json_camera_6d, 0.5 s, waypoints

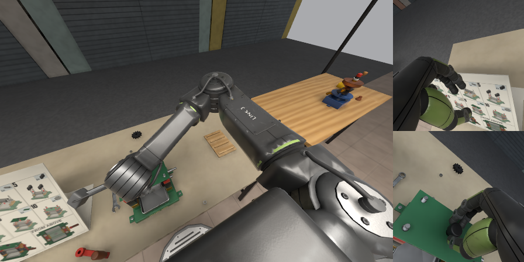R -192 153 456, -1 65 76, -46 -68 58, 16, tips 15 30 124, 24 60 126, 6 61 125, -10 42 56, -22 42 50. L -476 99 267, 0 68 73, 89 34 -31, 30, tips 15 -24 125, 24 -70 126, 6 -69 125, -10 -40 66, -21 -39 60. Base. Head -28 47. Camera 1422, 0 -68 -73
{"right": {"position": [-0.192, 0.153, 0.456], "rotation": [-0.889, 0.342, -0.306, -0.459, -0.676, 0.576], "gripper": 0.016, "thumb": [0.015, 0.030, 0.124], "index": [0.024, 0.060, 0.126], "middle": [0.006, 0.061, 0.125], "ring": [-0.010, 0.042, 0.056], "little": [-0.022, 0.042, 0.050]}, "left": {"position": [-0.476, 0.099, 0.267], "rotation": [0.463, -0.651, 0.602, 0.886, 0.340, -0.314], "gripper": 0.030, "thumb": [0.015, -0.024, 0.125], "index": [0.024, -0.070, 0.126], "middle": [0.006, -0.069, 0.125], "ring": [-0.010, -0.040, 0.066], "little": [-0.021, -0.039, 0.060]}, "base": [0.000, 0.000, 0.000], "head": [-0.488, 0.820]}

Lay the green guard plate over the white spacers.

{"right": {"position": [-0.192, 0.153, 0.457], "rotation": [-0.888, 0.341, -0.307, -0.459, -0.677, 0.576], "gripper": 0.026, "thumb": [0.015, 0.024, 0.124], "index": [0.024, 0.066, 0.126], "middle": [0.006, 0.067, 0.125], "ring": [-0.010, 0.042, 0.056], "little": [-0.021, 0.041, 0.051]}, "left": {"position": [-0.476, 0.099, 0.266], "rotation": [0.463, -0.650, 0.602, 0.886, 0.340, -0.314], "gripper": 0.030, "thumb": [0.015, -0.024, 0.125], "index": [0.024, -0.070, 0.126], "middle": [0.006, -0.070, 0.125], "ring": [-0.010, -0.040, 0.066], "little": [-0.021, -0.039, 0.059]}, "base": [0.000, 0.000, 0.000], "head": [-0.488, 0.820]}
